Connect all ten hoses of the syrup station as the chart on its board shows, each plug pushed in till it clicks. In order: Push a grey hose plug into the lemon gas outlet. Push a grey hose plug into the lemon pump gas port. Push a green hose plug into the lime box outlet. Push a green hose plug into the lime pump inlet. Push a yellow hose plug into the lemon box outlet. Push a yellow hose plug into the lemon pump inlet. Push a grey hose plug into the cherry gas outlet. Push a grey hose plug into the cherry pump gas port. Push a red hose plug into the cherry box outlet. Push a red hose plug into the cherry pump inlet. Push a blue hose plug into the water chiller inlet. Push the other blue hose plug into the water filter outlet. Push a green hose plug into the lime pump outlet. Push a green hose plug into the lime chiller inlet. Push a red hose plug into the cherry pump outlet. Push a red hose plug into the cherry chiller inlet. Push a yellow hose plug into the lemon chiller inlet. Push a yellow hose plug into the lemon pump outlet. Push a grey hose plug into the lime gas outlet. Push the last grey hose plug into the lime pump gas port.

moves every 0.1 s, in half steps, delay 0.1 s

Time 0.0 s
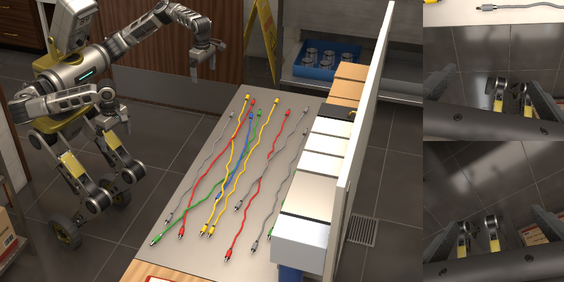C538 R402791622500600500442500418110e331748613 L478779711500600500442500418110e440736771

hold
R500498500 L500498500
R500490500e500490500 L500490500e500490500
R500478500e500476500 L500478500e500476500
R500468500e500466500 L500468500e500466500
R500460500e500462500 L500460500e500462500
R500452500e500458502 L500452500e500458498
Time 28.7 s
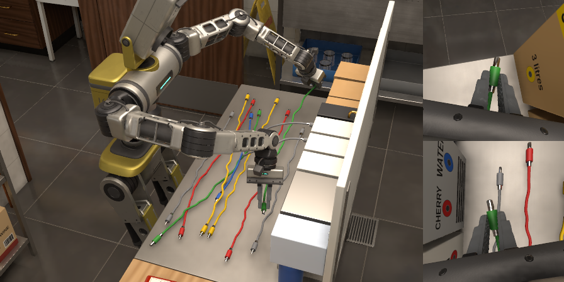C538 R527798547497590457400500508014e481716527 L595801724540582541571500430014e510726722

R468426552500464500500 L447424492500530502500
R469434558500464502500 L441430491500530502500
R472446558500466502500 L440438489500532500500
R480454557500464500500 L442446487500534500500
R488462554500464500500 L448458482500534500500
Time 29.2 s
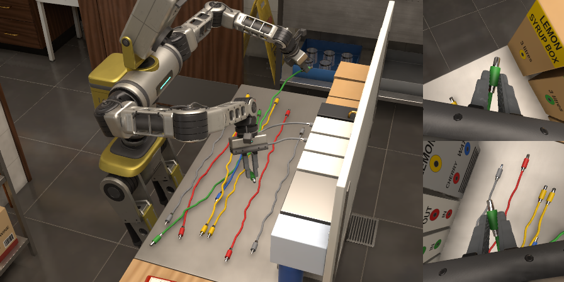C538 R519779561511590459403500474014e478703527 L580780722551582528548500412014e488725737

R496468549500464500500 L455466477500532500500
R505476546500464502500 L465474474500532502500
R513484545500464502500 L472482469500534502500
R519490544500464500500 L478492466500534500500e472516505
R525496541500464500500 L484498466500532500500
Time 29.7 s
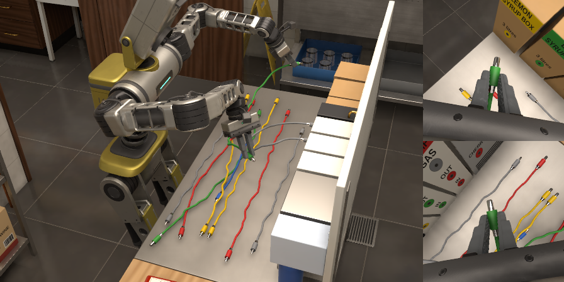C538 R518771575524590464418499443014e479698531 L569771715557582511519500402014e474729742

R531502539500464500500 L490504463498532500500
R536508536502464500500 L495510460500532500500
R542514533502464500500 L501518458500534500500
R546522531500466500500 L507526453500534500500
R554538528500466500500 L519542452500532500500
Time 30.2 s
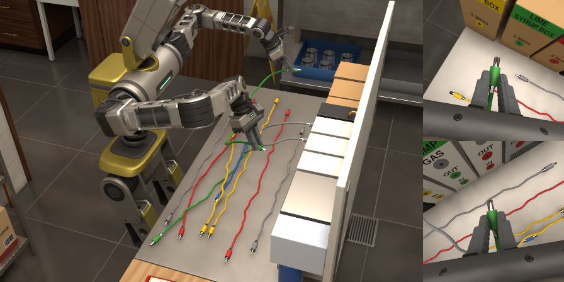C538 R527772585535590475442500419014e482700535 L567773704558581493487500401014e472730742

R559556523500466500500 L529558452500528500500
R558574511500474500500 L540570459500520500500
R554586500502484498500 L544574467498512500500
R547592490 L549576474
R543594485500498500500 L550576478
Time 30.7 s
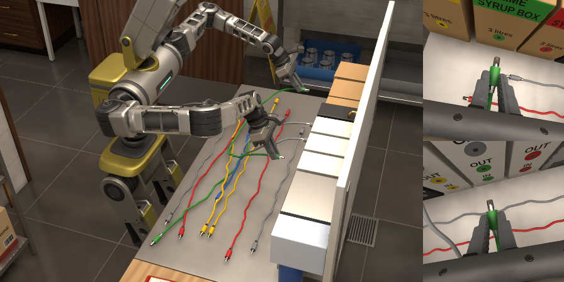C538 R542788590540590484465499406014e487712540 L575789693554581480465500406014e485727739

R540590483 L548572480
R534582484 L543566485502500500500
R527562487 L533550488
R517542492 L521532491
R508520497 L510514497
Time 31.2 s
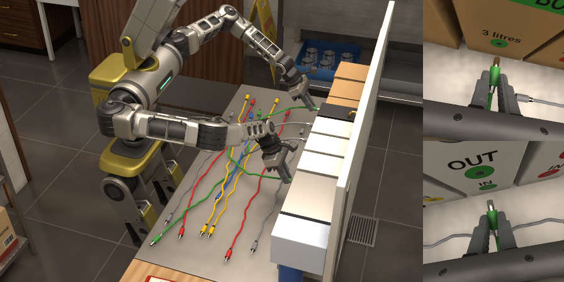C538 R552811586540590485466499406014e490728545 L588808688554582480465500406014e503727729

hold
hold
hold
R511498495 L511498495
R521498490502502500500 L523498489498500500500
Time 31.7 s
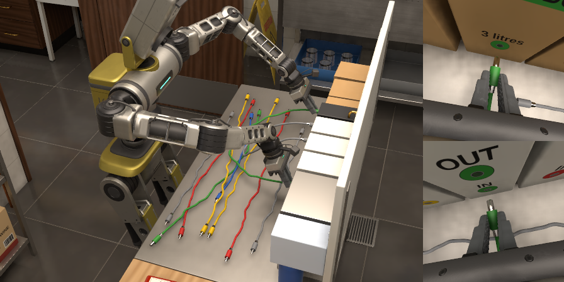C538 R553814586540590485466499406014e490730546 L589810687554582480465500406014e505727727

R523500489 L525498489
R521500490 L523498491
R521498491 L521498491
R523498487498502496500 L521498491500500498500
R526496483497502494500 L527494489497500494500
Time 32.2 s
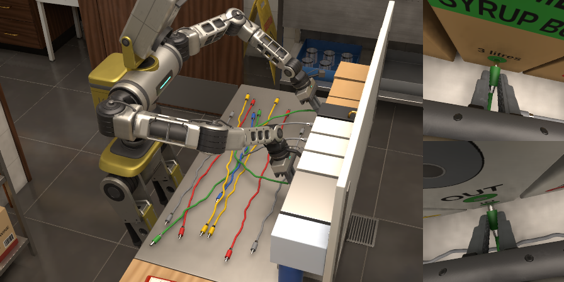C538 R558813584540591486465500406014e490732547 L594809685554582479465499406014e509728723

R530492478495502493500 L532492484497500492500
R537490474495502491500 L536488484497500490500
R541490469493504489500 L542484481495500489500
R537492470489504491500 L540486479489500489500
R537492470483504494500 L538488479483500492500
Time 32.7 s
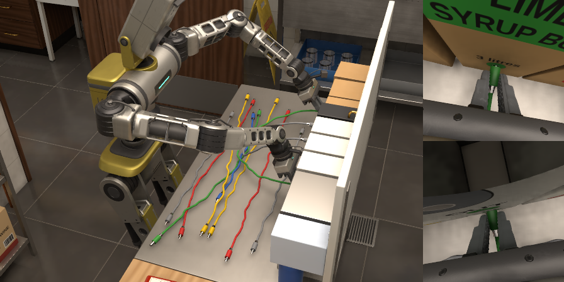C538 R561813583541590484465500406014e490733549 L597809684555581479465500406014e511728721

R535494470477504497500 L534488480477500497500
R535494470474504499500 L532490480476500499500
R535496468477504497500 L534490480477500497500
R535496468481504496500 L534490480483500494500
R535496470487502493500 L532490480489498493500
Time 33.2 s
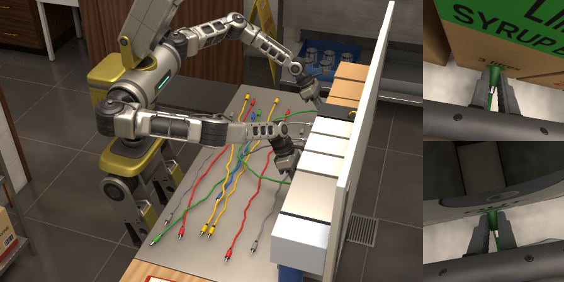C538 R561813583536589472465485408014e491734557 L597809684551580467465484408014e510732722

hold
hold
R527496477495502493500 L524492485495500493500
R518498484498502496500 L517494490498500496500
R511498491498502498500 L511496495500498498500
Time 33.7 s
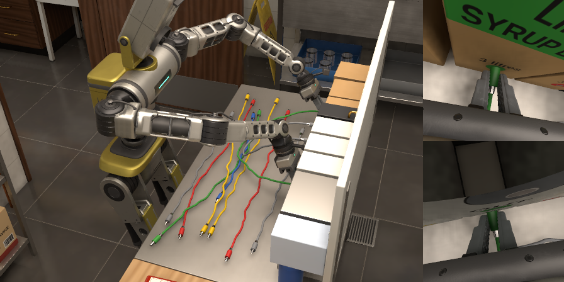C538 R561813583535588469465482408015e492734559 L598809684550579465466481408014e510732722

R505498495500502500500 L506498497500498498500
R504498496 L506498497
R504500496500500498510 L506500497500500498510
R505500495500500498509 L506500497500500498509
hold
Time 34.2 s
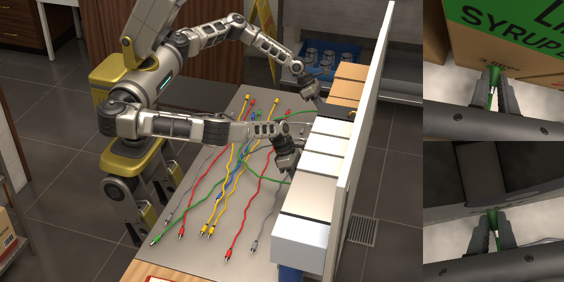C538 R561813583535589470465482408015e492734558 L598809684550579465466481408016e510732722

R500500498 L500500500
R500496500 L498498502
R493482505 L489484507
R485462514 L478466515
R475438523 L467448524500498502500
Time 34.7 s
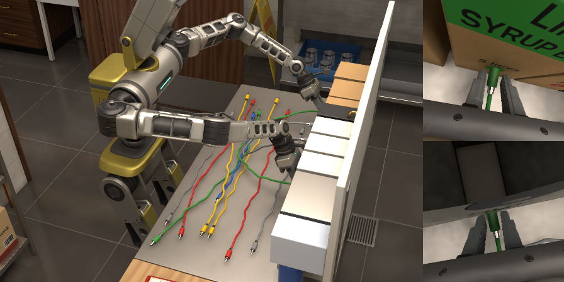C538 R561812583535589469465482408024e492732557 L597808684550579465466481408023e508731724

R467420530 L457438529500494502500
R465410532 L451434532500486502500
R463408530e496430496 L447438530500478504500
R459408525500506500500 L451450526501472506500
R452414518500512500500 L456462523501470506500
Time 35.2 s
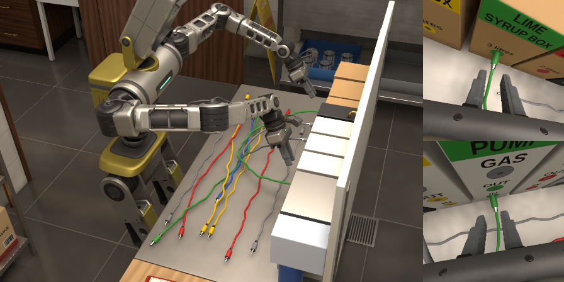C538 R552790591535588470465482408024e491716554 L585792692552580471476481405023e493726735

R446436500500522498500 L460470519503468506500
R444458482502532498500 L462476517503468508500
R446476470504536498500 L464480516501468508500
R452488465502538496500 L464482518501468506500e475506507
R454496465502538496500 L462486519503468506500e477508507
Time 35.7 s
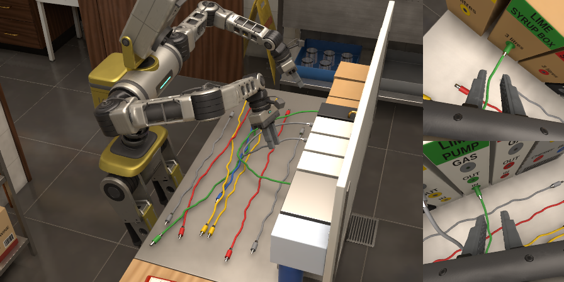C538 R538774589530588464445485418024e488704549 L574784697553584488506482402023e483725740

R452500465502536498500 L462490519503468506500e476508505
R451504463502536498500 L462492517501468506500
R451506463502536496500 L460496517501468506500
R449510464502536496500 L458502519503470506500
R449512464502536496500 L458504519503470506500
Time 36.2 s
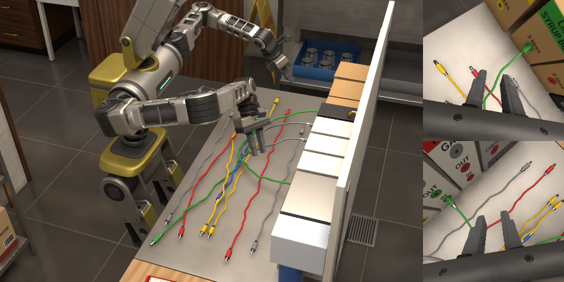C538 R525774579519588456419489442024e485702542 L563781702550586505536485408023e477727741

R449516464502536498500 L458508519501468508500
R447520464502536498500 L458514519501468508500
R447524462504536496500 L458518519503468506500
R447528462504536496500 L456520519503468506500
R445532462502536498500 L456526517503470506500
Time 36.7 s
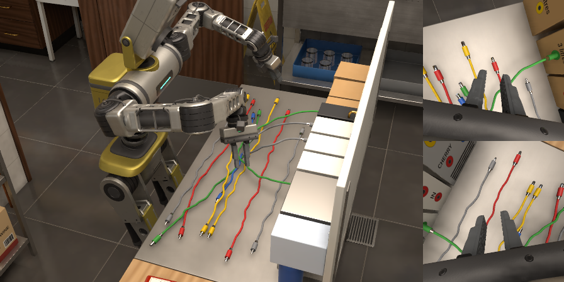C538 R511779569507589454404493472024e481703532 L551783707541589521562489423023e474727742

R445536462502536498500 L456532519503470506500
R445542460502536496500 L456536519501468506500
R443548460502536496500 L454538519501468506500
R443554460502536496500e477524462 L452544520503468508500
R443558460502536496500e476526463 L454548519503470508500
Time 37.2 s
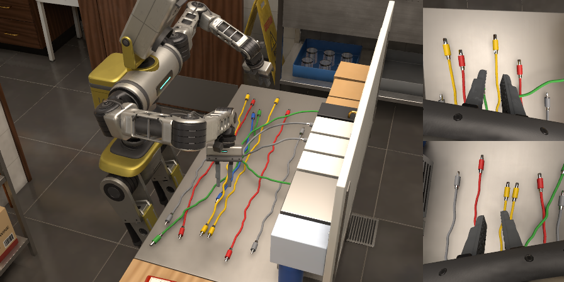C538 R496790558495589456400497506024e476709522 L539792712528590532583494444023e472727743

R445556462502534496500 L458548519503472506500
R449550464504530498500 L460544517500474504500
R463538472502524498500 L469534512500480504500
R474526483500516498500 L479522509500486502500
R489514491500508500500 L491512505500492502500e498504500
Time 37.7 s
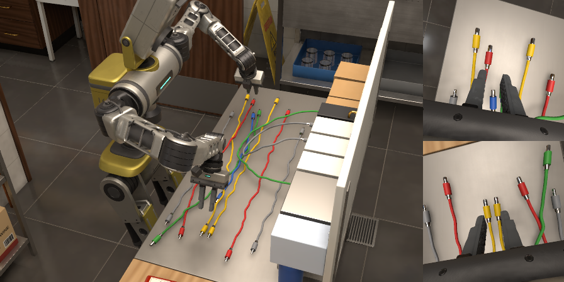C538 R482804548485591460406500535024e469716512 L528804717514591539594499467023e473726742

Le498508500
R500500500
hold
L500502500
L503518506
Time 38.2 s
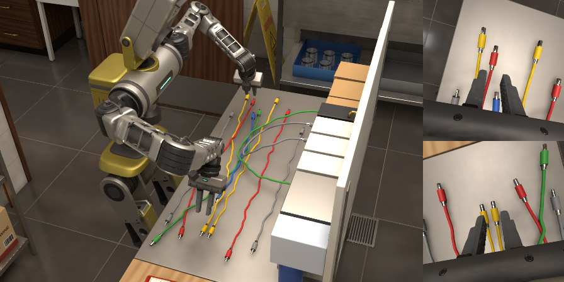C538 R480806547483591461408500539024e468718511 L526806717512591540596500470023e473727742

L506536515
L507548521
L507554525
L507552523
L506546519
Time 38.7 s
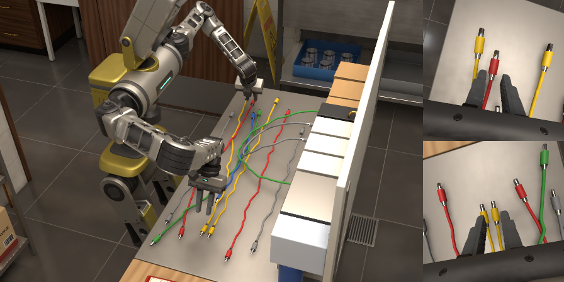C538 R480806547483591461408500538024e468718511 L528817722512591540596500470023e476727742

L504534514
L503522510
L500510504
hold
L500500500
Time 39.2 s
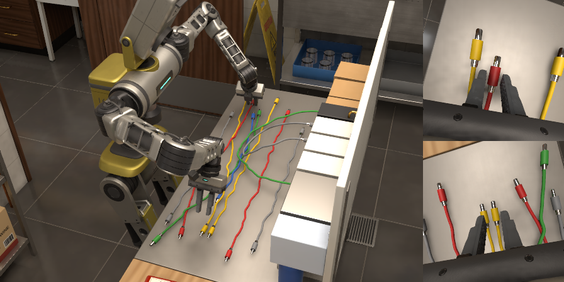C538 R480806547483591461408500538024e468718511 L528824725512591540596500470023e481727740

L500500500502500500477
hold
L500500500
hold
hold
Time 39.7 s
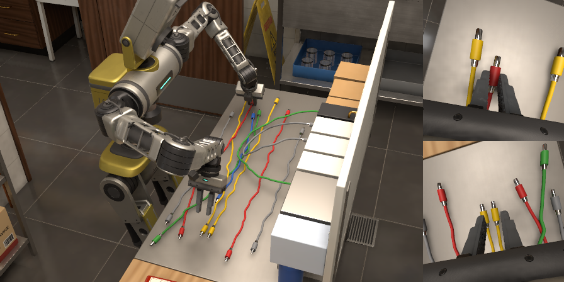C538 R480806547483591461408500538024e468718511 L529824725512590541595500470015e481727740

hold
L496476500
L486456504500498500500e459490515
L461456513500486498500e448486516
R500500500 L440474519500474500500
L442504517500474500500
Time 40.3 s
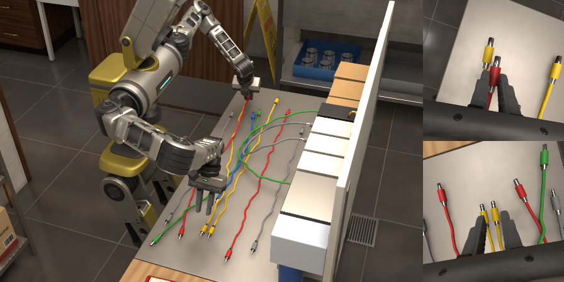C538 R480806547483591461408500538024e468717511 L523816727510591541597500477015e473726742

L455532513500482500500
L473540509500490500500
L486534504
L494520501
hold
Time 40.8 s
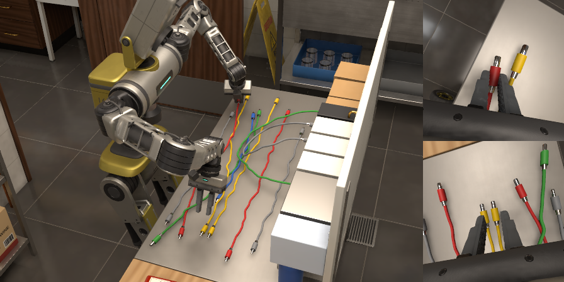C538 R480806547483591461408500538024e468717511 L514823729505591542599500489015e472725743

hold
hold
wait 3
L500500500500500500510
L500500500500500500509
hold
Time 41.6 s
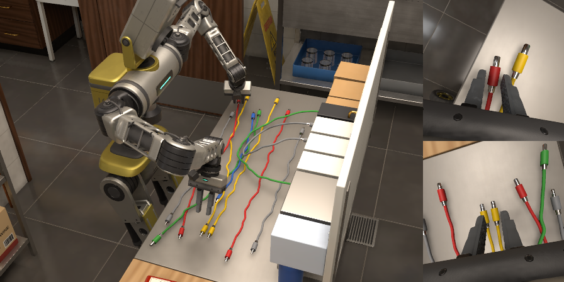C538 R480806547483591461408500538024e468717511 L514824729505591542599499489025e472725743

hold
L500496498
L499478490
L500454480
L507430475500506500500
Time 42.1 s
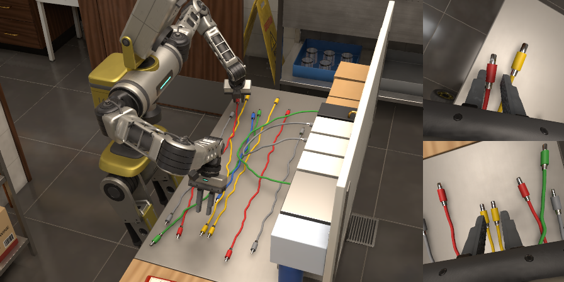C538 R480806547483591461408500538024e468717511 L514820728505591542599500489024e471725743

L518418480500512502500
L532440500500516502500
L541472519500518500500
L528490519500512500500
hold
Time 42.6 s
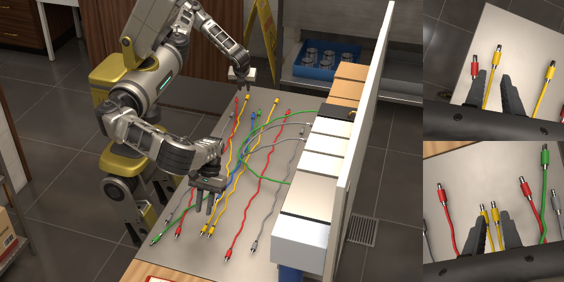C538 R480806547483591461408500538024e468717511 L520806727509591541598500478024e464723744

L502500500
hold
R502502502500500500490 L500504502
R508514515 L501518508500502500500
R514528533 L504536516
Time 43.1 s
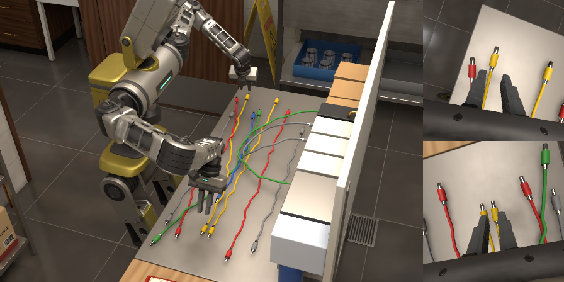C538 R481806547483591461408500539014e468718511 L521806728510591541597500476024e464723744

R522544548500502498500 L507550521500502500500
R524556550 L507556523
R511556529500502500500 L507552523500502498500
R498550502 L507546521
R495536489 L504534514
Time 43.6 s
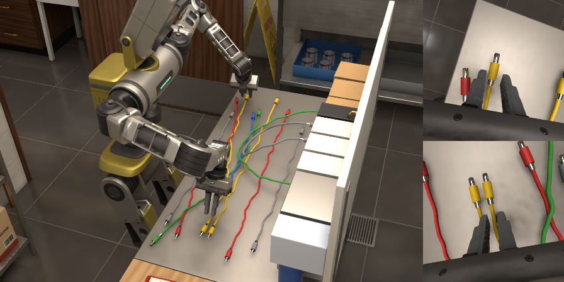C538 R485819557483590461408500540014e477728521 L523820734511591541597500474024e470724743

R497524490 L503522510
R497512494
R498504498500500500528 L500502502
hold
L500500500
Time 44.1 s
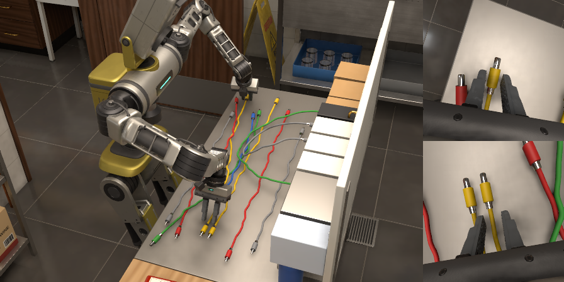C538 R484824555483591461408500540039e477731520 L523824736511591541597499474024e474724742

hold
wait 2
R500500498500500500480
R497500488
R491500479e484500480
R489500473e474506471
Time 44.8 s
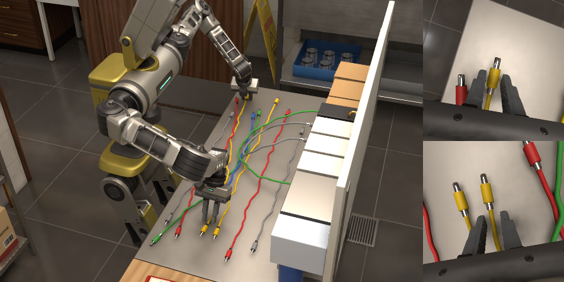C538 R484824554483591461408500540022e476731520 L523824736511591541597499474024e474724742

R489500473e472510471
R491500473e475506475
R491500477e477506478
R494500487
hold
